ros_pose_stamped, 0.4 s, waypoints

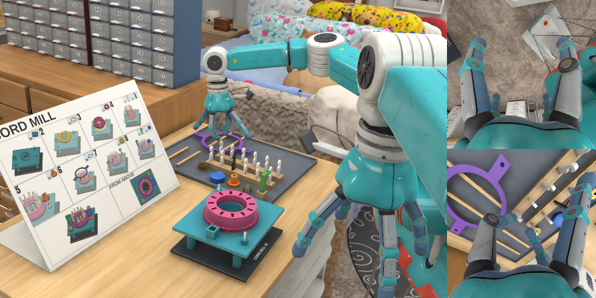R 385 -644 819, -11 9 -99, 63 78 0, 25, tips 0 -19 123, 93 0 112, 0 19 123, -93 0 112. L 303 160 1045, 0 0 -100, 0 -100 0, 126, tips 0 73 123, 73 0 123, 0 -73 123, -73 0 123. Base. Camera 520 581 1380, -10 -89 -44, -99 9 5
right_pose: {position: {x: 0.3854, y: -0.6441, z: 0.8189}, orientation: {x: -0.332, y: -0.941, z: -0.022, w: 0.067}}
right_gripper: {position: 0.0247}
right_thumb: {thumb_x: 0.0000, thumb_y: -0.0191, thumb_z: 0.1230}
right_index: {index_x: 0.0929, index_y: 0.0000, index_z: 0.1115}
right_middle: {middle_x: 0.0000, middle_y: 0.0190, middle_z: 0.1233}
right_ring: {ring_x: -0.0925, ring_y: 0.0000, ring_z: 0.1118}
left_pose: {position: {x: 0.3035, y: 0.1600, z: 1.0448}, orientation: {x: -1.000, y: 0.000, z: 0.000, w: 0.000}}
left_gripper: {position: 0.1261}
left_thumb: {thumb_x: 0.0000, thumb_y: 0.0727, thumb_z: 0.1231}
left_index: {index_x: 0.0728, index_y: 0.0000, index_z: 0.1231}
left_middle: {middle_x: 0.0000, middle_y: -0.0728, middle_z: 0.1231}
left_ring: {ring_x: -0.0728, ring_y: 0.0000, ring_z: 0.1231}
base: {forward: 0.0000, left: 0.0000, turn_left: 0.000}

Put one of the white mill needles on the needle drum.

right_pose: {position: {x: 0.3850, y: -0.6455, z: 0.7989}, orientation: {x: -0.332, y: -0.940, z: -0.023, w: 0.071}}
right_gripper: {position: 0.0090}
right_thumb: {thumb_x: 0.0000, thumb_y: -0.0115, thumb_z: 0.1230}
right_index: {index_x: 0.0966, index_y: 0.0000, index_z: 0.1080}
right_middle: {middle_x: 0.0000, middle_y: 0.0102, middle_z: 0.1231}
right_ring: {ring_x: -0.0960, ring_y: 0.0000, ring_z: 0.1085}
left_pose: {position: {x: 0.3038, y: 0.1600, z: 1.0447}, orientation: {x: -1.000, y: 0.000, z: 0.000, w: 0.000}}
